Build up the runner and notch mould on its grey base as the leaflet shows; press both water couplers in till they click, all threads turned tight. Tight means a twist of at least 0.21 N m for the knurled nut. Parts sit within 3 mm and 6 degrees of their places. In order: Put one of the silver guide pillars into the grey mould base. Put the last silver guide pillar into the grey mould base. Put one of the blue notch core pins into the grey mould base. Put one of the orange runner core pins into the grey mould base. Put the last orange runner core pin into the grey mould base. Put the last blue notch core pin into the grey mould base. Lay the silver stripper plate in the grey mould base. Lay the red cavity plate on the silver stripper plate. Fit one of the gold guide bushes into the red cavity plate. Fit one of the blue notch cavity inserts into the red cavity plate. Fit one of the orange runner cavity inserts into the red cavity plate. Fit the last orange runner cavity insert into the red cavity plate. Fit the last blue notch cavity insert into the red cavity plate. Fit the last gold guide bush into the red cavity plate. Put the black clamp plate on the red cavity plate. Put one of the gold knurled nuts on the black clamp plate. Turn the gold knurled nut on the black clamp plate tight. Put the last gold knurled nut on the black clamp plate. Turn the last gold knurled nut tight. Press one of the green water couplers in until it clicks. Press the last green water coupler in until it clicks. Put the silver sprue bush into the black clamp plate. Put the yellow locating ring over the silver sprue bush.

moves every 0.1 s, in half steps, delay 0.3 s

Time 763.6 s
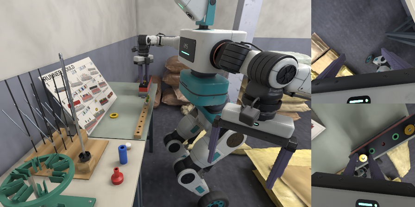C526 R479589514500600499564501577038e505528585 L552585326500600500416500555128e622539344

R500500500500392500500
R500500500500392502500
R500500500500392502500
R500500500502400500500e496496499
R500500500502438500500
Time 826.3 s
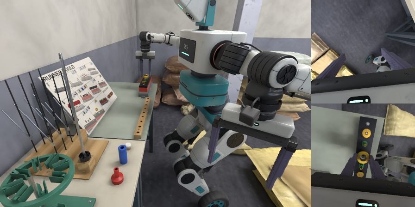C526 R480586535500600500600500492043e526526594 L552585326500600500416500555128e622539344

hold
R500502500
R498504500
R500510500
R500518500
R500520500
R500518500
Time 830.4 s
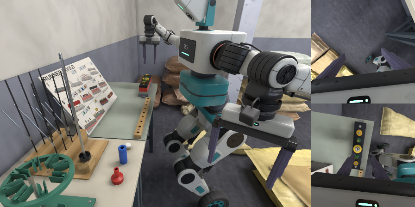C526 R488562535500600500600500492056e524524593 L552585326500600500416500555128e622539344

done
